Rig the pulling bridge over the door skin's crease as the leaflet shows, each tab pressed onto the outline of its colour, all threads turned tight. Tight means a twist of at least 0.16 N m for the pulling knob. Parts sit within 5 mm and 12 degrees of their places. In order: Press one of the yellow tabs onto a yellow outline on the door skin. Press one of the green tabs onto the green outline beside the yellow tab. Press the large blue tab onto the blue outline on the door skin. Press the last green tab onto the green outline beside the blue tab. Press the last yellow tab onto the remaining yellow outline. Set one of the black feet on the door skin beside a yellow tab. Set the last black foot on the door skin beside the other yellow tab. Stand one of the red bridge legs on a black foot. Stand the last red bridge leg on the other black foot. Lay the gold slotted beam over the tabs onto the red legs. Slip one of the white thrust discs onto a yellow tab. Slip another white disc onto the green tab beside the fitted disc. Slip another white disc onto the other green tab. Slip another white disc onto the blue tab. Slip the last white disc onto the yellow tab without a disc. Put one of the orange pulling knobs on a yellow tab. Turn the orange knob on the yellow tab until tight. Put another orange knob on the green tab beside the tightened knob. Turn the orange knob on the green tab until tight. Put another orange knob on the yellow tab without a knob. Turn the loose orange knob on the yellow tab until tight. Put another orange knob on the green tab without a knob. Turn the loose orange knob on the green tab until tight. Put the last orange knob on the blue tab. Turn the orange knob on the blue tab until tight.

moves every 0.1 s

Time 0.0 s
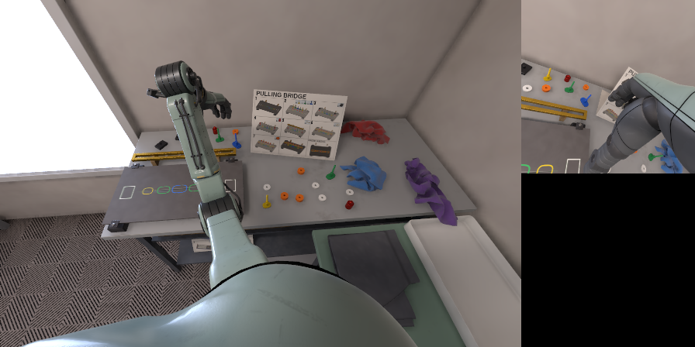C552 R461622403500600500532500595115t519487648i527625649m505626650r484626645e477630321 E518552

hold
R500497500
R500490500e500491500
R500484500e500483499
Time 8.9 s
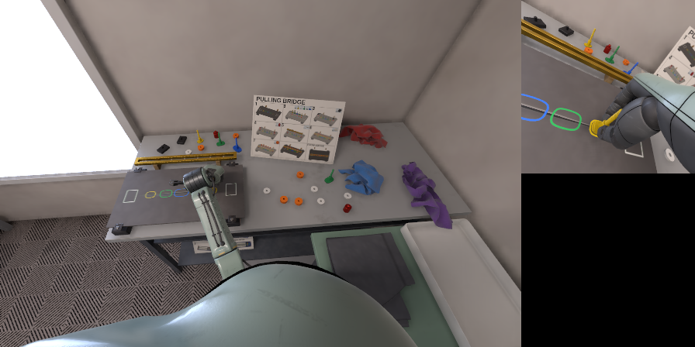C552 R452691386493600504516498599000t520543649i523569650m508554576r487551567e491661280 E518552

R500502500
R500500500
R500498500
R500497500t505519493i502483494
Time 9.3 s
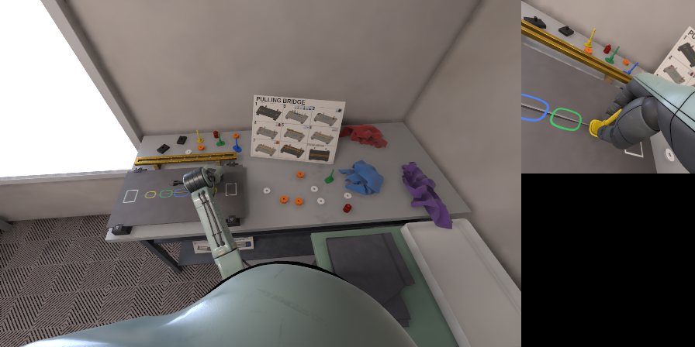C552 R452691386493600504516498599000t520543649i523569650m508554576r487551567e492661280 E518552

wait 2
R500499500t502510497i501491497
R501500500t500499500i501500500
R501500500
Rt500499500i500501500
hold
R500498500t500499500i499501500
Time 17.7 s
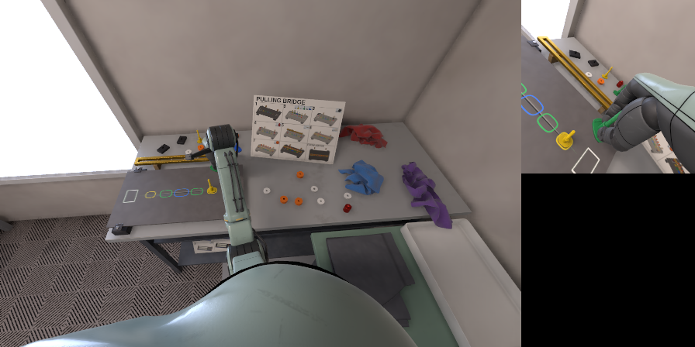C552 R456661393495600499460499592001t520541648i522568650m508554576r487552567e493653299 E518552

R450516489500468501500
R457524489499469502500
R468533489499473502500
R479540492500479501500
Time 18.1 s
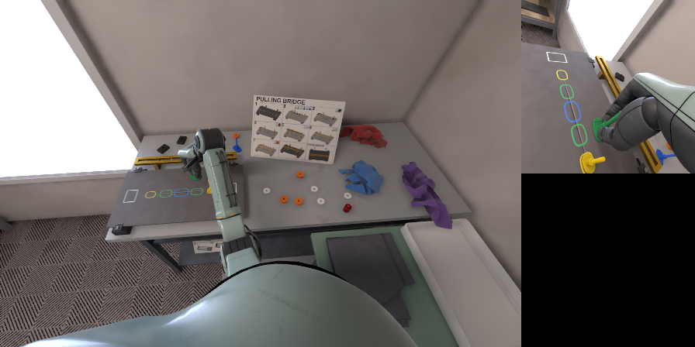C552 R437671388497600496423500564001t520541648i522568650m508554576r487552567e490651301 E518552

R489538494500487501500
R496529497
R499518499500499501500
hold
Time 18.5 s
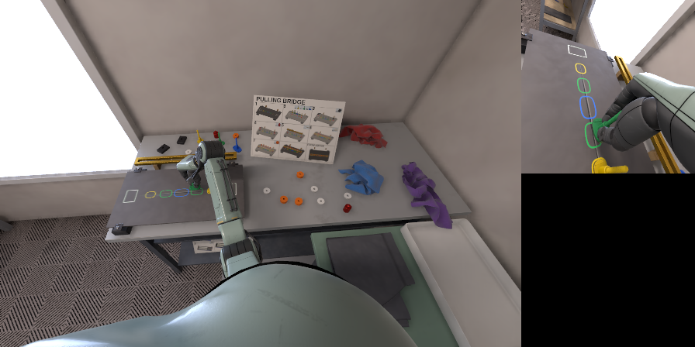C552 R434684386497600495416500555001t520541648i522568650m508554576r487552567e490652299 E518552

hold
hold
R501507500500501502500
R502514500499501503500
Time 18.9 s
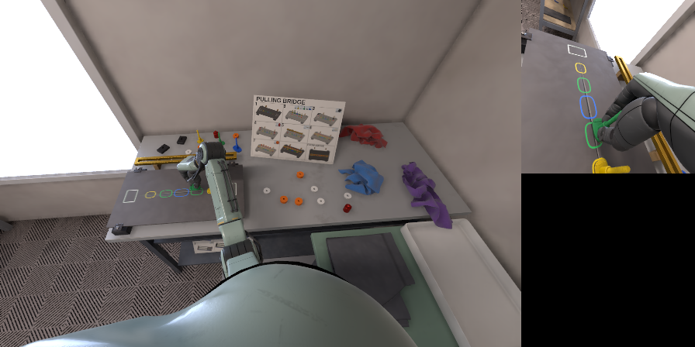C552 R434685386495600495417499555001t520541648i522568650m508554576r487552567e491653298 E518552

R501515500
R500512501
R500510500
R500507499
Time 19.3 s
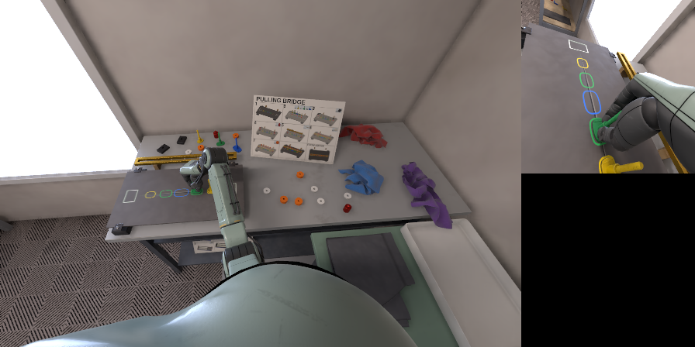C552 R434691386494600494417498555001t520541648i522568650m508554576r487552567e491654297 E518552

hold
hold
R500500500
R500497500
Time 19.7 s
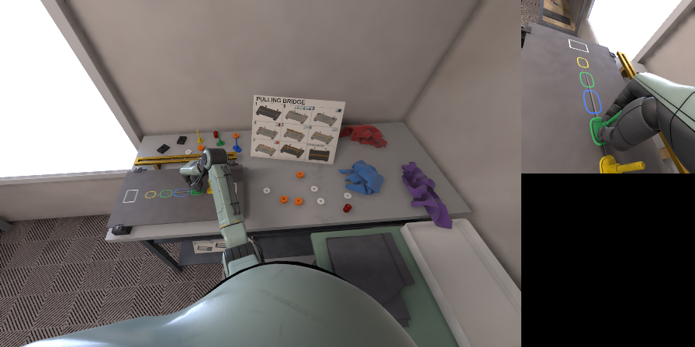C552 R434691386494600495417498555001t520541648i522568650m508554576r487552567e492654297 E518552

hold
R501497500
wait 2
R500498499t503514496i502486495
R500500499t501505499i501495499
Rt500499500i500501500
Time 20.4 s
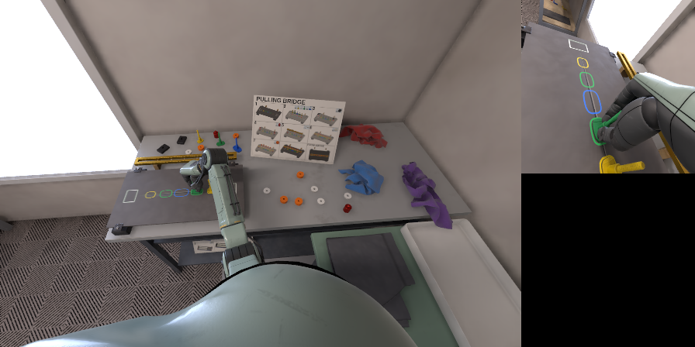C552 R434691386494600495417498555001t519541648i522568650m508554576r487552567e492654296 E518552

hold
R500500500t500499500i500501500
R500498500
R501491500t500497500i499503500
